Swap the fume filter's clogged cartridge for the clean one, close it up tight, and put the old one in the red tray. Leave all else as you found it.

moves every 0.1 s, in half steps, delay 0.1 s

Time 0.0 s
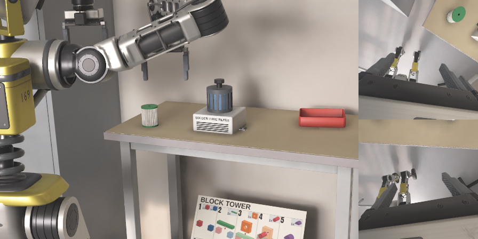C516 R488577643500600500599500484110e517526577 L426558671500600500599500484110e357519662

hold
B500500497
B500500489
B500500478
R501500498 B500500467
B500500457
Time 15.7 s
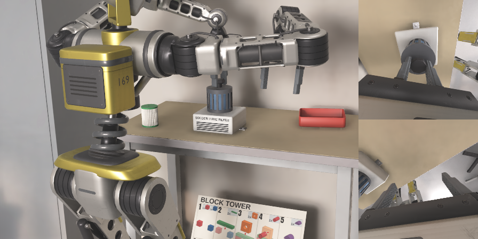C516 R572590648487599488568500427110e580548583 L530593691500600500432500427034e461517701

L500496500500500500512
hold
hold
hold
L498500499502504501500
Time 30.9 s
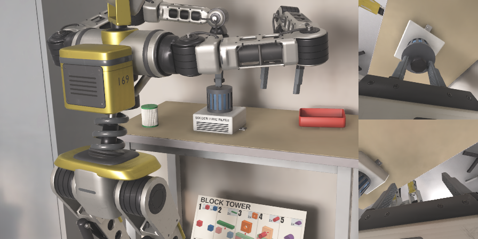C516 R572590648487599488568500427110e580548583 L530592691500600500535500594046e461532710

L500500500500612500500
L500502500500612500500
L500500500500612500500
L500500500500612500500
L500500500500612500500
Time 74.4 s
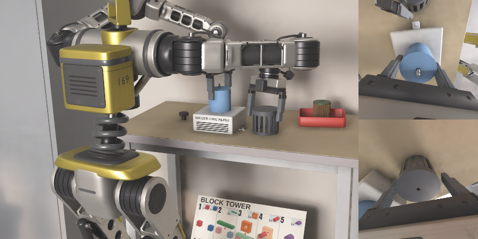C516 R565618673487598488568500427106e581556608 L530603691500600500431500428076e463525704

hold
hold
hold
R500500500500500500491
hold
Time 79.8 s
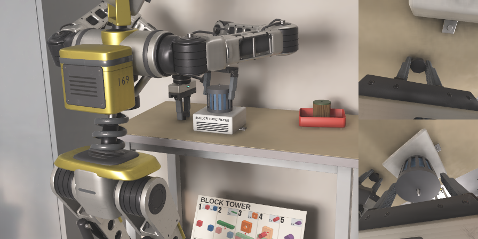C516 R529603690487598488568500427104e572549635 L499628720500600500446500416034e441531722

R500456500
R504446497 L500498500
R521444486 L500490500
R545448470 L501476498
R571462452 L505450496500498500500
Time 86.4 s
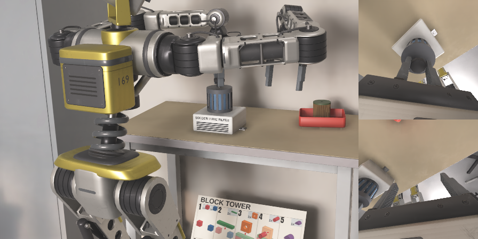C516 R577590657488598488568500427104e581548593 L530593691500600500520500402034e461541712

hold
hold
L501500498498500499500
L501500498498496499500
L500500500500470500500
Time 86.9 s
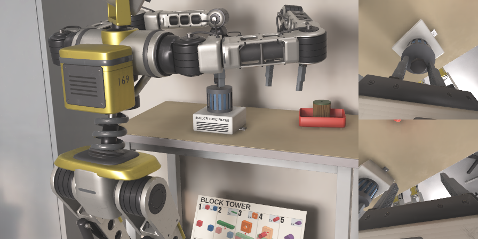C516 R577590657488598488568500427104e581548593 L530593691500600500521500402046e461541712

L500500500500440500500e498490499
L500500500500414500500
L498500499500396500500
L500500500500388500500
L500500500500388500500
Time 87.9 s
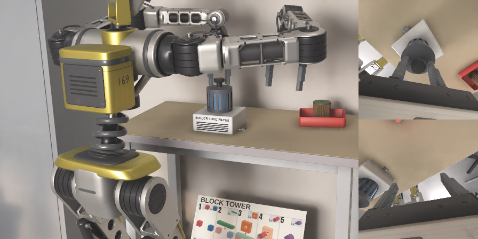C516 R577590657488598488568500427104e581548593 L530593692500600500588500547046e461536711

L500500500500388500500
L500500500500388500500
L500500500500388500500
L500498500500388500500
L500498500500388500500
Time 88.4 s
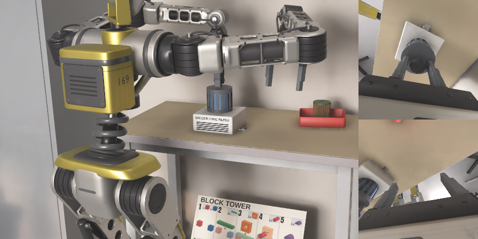C516 R577590657488598488568500427104e581548593 L530593691500600500504500600046e461532710

L500500500500388500500
L500500500500388500500e498478490
L500500500500388500500
L500500500501388498500
L500500500500388500500
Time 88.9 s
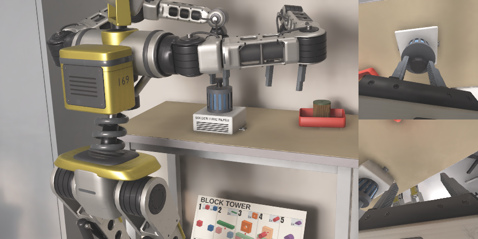C516 R577590657488598488568500427104e581548593 L530593692500600500416500554046e461527708

L500500500500390500500
L500500500500404500500
L500500500500424500500
L500500500500456500500
hold
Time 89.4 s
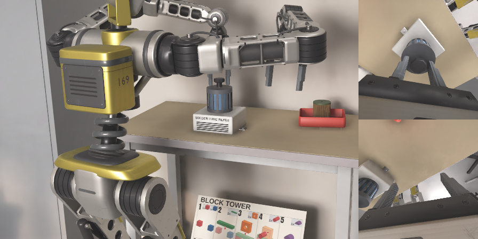C516 R577590657488598488568500427104e581548593 L530593692500600500402500480046e461523706

hold
L500500500500502500474
hold
L500500500500500500500
hold
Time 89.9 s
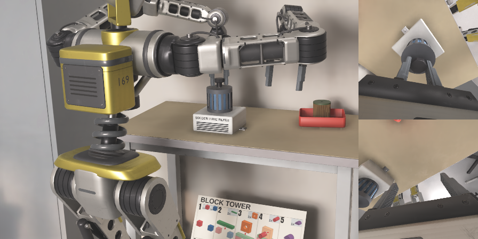C516 R577590657488598488568500427104e581548593 L530593691500600500402500480034e461523706

L500500500500506500500
L500500500500538500500
L500500500500576500500
L500500500500600500500
L500500500500608500500
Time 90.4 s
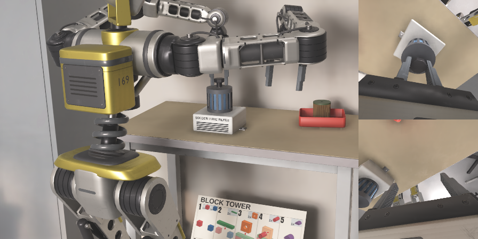C516 R577590657488598488568500427104e581548593 L530593691500600500404500527034e461526707

L500500500500610500500
L500500500500612500500
L500500500500612500500
L500500500500612500500
L500500500500612500500e500510504
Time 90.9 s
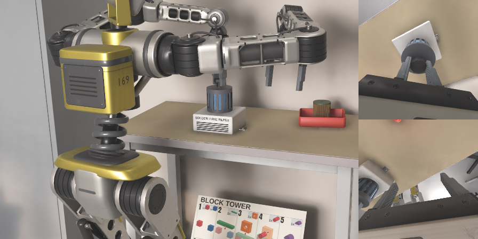C516 R577590657488598488568500427104e581548593 L530593691500600500474500597034e461531710

L500500500500612500500
L500500500500612500500
L499500502500612500500
L499500502500612500500
L499500502502612501500
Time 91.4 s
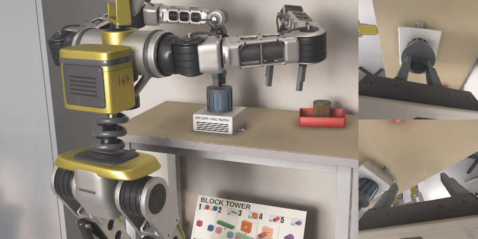C516 R577590657488598488568500427104e581548593 L530593691500600500571500571034e461535711

L499500502500612500500
L500500500500614500500
L499500502501614498500
L499500502501612498500
L499500502501612498500
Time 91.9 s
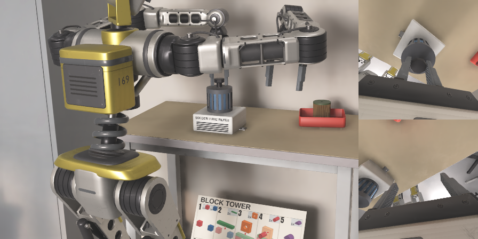C516 R577590657487598488568500427104e581548593 L530593691500600500597500474034e461539712

L500500500500612500500
L502500501500612500500
L502500501501612498500
L500500500500606500500
L500500500500592500500
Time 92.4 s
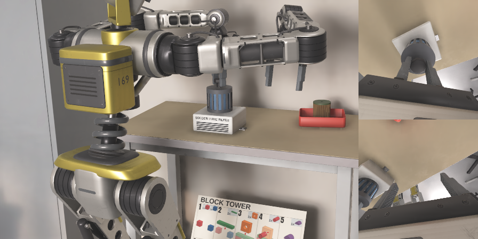C516 R577590657488598488568500427104e581548593 L530593691500600500529500404034e461541712

L500500500500556500500
hold
hold
hold
L500500500500500500512
hold
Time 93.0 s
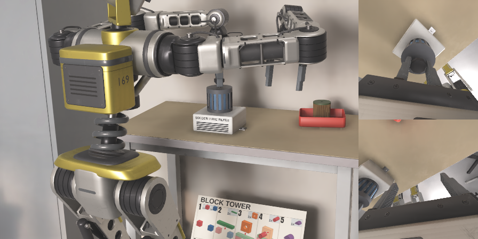C516 R577590657488598488568500427104e581548593 L530593691500600500504500400034e461542713

hold
hold
L500500500500486500500
L500500500500460500500
L500500500500430500500e498490499
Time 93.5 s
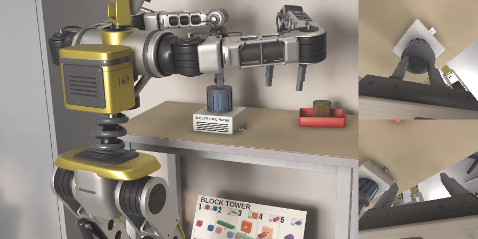C516 R577590657488598488568500427104e581548593 L530593691500600500517500402046e461542713

L500500500500406500500
L500500500500392500500
L500500500500388500500
L500500500498388499500
L500500500498388499500
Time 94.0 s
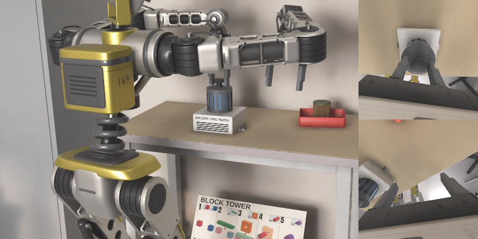C516 R577590657488598488568500427104e581548593 L530593691500600500591500458046e461539712

L500500500500388500500
L500500500500388500500e500482496
L500500500500388500500
L500500500500388500500
L500500500500388500500
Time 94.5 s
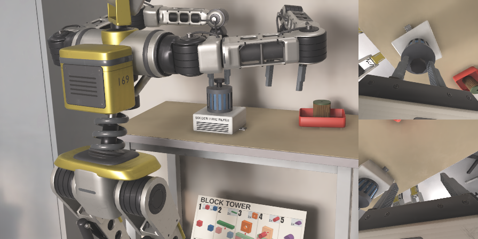C516 R577590657488598488568500427104e581548593 L530593691500600500582500557046e461535711

L500500500500388500500
L500500500500388500500
L500500500500388500500
L500498500500388500500
L500500500500388500500
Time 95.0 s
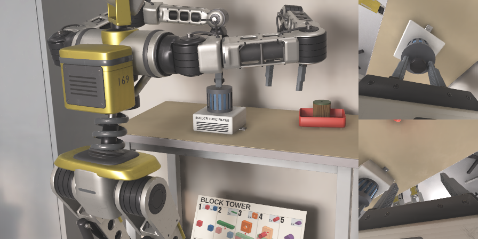C516 R577590657488598488568500427104e581548593 L530593691500600500492500600046e461532710

L500500500500388500500e500478491
L500500500500388500500
L500500500500388500500
L500500500500388500500
L500500500500388500500
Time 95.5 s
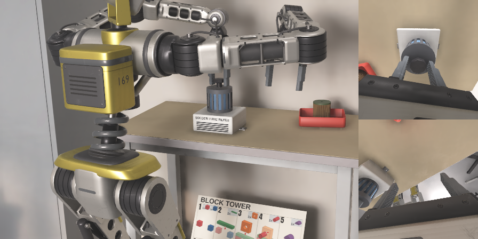C516 R577590657488598488568500427104e581548593 L530593692500600500410500543046e461527708

L500500500500388500500
L500500500500388500500
L500500500500388500500
L500500500500398500500
L500500500500416500500
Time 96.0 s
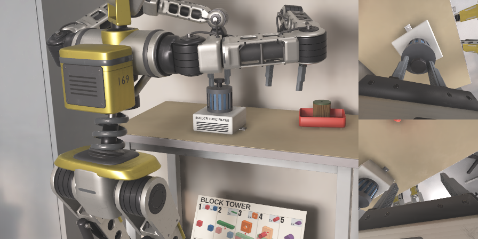C516 R577590657488598488568500427104e581548593 L530593692500600500416500446046e461522705

L500500500500444500500
L500500500500476500500
L500500500500494500500
hold
L500500500500500500474
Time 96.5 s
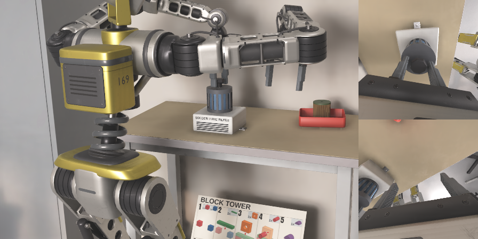C516 R577590657488598488568500427104e581548593 L530593691500600500433500426046e461521704

hold
hold
hold
L499500502500516500500
L500500500500542500500
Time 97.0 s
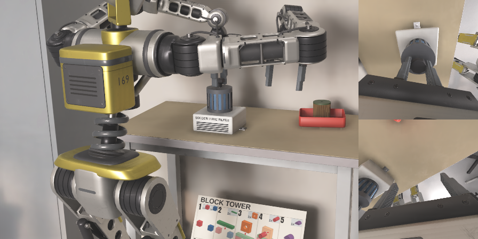C516 R577590657488598488568500427104e581548593 L530593691500600500429500429034e461521704

L500500500500572500500
L500500500500594500500
L500500500500606500500
L500500500500612500500
L500500500500612500500
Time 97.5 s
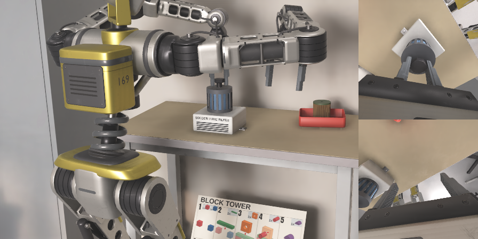C516 R577590657488598488568500427104e581548593 L530593691500600500400500507034e461526707

L500500500500612500500
L500500500500612500500e499512506
L500500500500612500500
L500500500500612500500
L500500500500612500500
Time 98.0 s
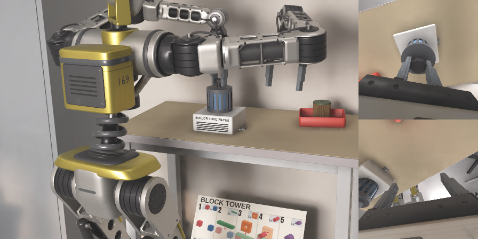C516 R577590657488598488568500427104e581548593 L530593691500600500455500589034e461530710

L500500500500614500500
L500500500500614500500
L500500500500612500500
L500500500500612500500
L500500500501612498500
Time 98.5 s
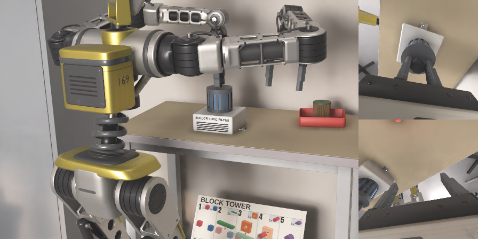C516 R577590657488598488568500427104e581548593 L530593691500600500555500583034e461535711

L500500500501612498500
L500500500500612500500
L500500500501612498500
L500500500501612498500
L500500500501612498500
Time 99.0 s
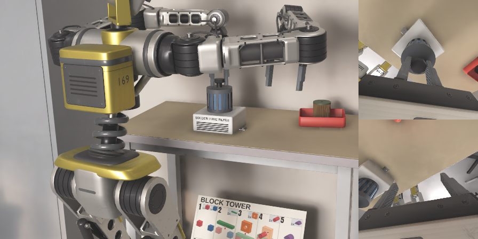C516 R577590657488598488568500427104e581548593 L530593691500600500600500495034e461538712

L500500500500612500500
L500500500500614500500
L500500500500614500500
L500500500500612500500
L500500500500602500500
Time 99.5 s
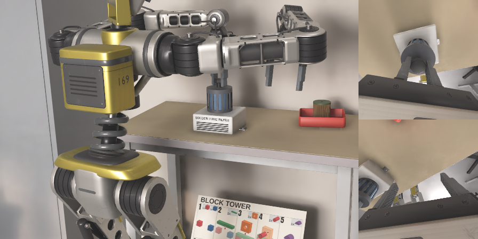C516 R577590657488598488568500427104e581548593 L530593691500600500545500411034e461541712

L500500500500584500500
L500500500500558500500
L500500500500526500500
hold
L500500500500500500500
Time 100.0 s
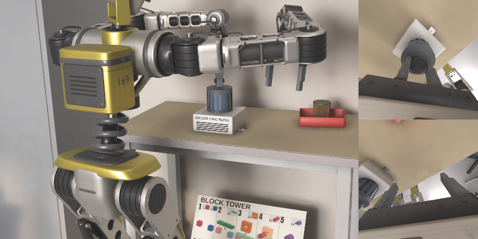C516 R577590657488598488568500427104e581548593 L530593691500600500503500400034e461542713

hold
L500500500500500500512
hold
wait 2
L500500500500486500500
L500500500500460500500e498490499
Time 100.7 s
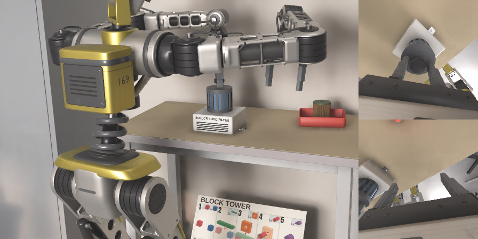C516 R577590657488598488568500427104e581548593 L530593691500600500504500400046e461542713

L500500500500430500500
L500498500500406500500
L500500500498392499500
L500500500500388500500
L500500500500388500500
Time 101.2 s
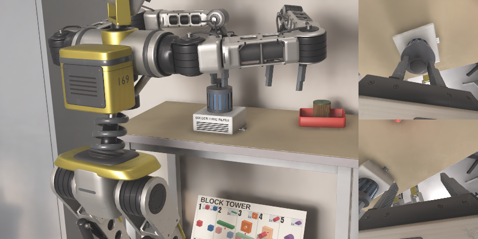C516 R577590657488598488568500427104e581548593 L530593691500600500573500432046e461540712

L500500500500388500500
L499500502500388500500
L500500500500388500500
L500500500500388500500
L500500500500388500500e497482496
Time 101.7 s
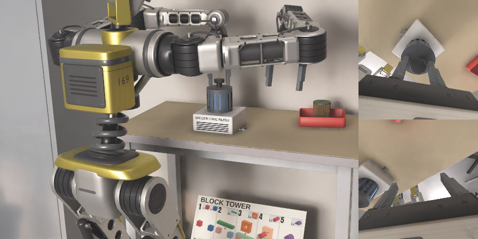C516 R577590657488598488568500427104e581548593 L530593691500600500596500528046e461537712

L500500500501388498500
L500500500500388500500
L500500500500388500500
L500500500500388500500
L500500500500388500500
